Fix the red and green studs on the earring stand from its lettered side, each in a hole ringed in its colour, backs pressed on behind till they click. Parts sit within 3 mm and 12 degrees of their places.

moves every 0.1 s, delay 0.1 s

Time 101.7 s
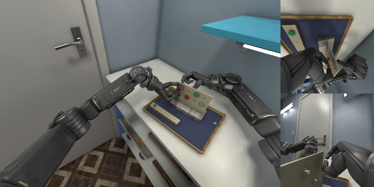C541 R545585360416549477448439560000t514528591i516546592m506537557r492534551l482534546e595581284 L542584352598481493483403520004t515474590i516452592m505463557r492466551l482466546e440586309

R497499497 L504499503
R497499497 L504499503
R497499496 L502499502
R497499496 L501499502
R496499496
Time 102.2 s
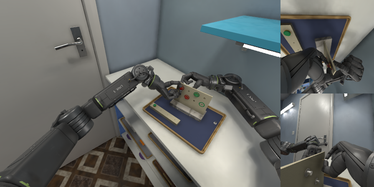C541 R545585359416549477448439560000t514528591i516546592m506537557r492534551l482534546e595582283 L544584354598481493483403520004t515474590i516452592m505463557r492466551l482466546e443584310

R496499496
hold
hold
hold
Rt500503499i501497499 Lt500499500
Rt500501500i500499500 L499499499501500500500i500501500
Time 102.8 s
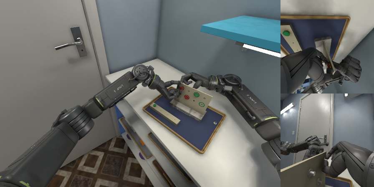C541 R544585359416549477448439560000t514528591i516546592m506537557r492534551l482534546e596582283 L544584354598481493483403520004t515474590i516452592m505463557r492466551l482466546e444584310

Rt500499500i500501500 Lt500501500i500499500
Rt500498500 Lt500501500
R500499500t500497500i500503500 L497499497t500502500i500498500
R502500501t500495500i499508500m500500502r500500501l500500501 L495498495t500503500i500497500
R504501501t500498500m500499503r500500502l500499502 L494495495t499506500i499493500m500500501r500500501l500500501
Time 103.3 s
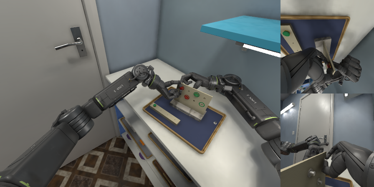C541 R544585359416549477448439560003t514527591i516547592m506537557r492534551l482534546e596582283 L544584354598481493483403519006t515476591i516450592m505463557r492466551l482466546e443584310

R506503499i499504499m500499504l500499502 L493492496t500503500i499493500m500500503r500500502l500501502
R506504496m500500503r500500502l500499502 L494490499t500501500m500500504r500501502l500501502
R506504495t500501500m500500502 L496490500m500500504r500500502l500501502
R503503494r499500502l500500502 L499492501i499499499
R500501495 L500495502r500500502l500500501
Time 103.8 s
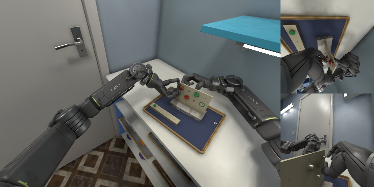C541 R547587359416549477448439560007t514525591i515553592m506537561r492534553l482533549e596583282 L542581353598482493483403519014t514480591i515442592m505463561r492466553l482467548e441584310

R497501496m500500501 L501497502m500500501l500500501
R496500496r500500501 L502498501
R495500496 L503498501
R495500495 L504498502i500500501
Ri500501502 L503498502500500499500i500500502
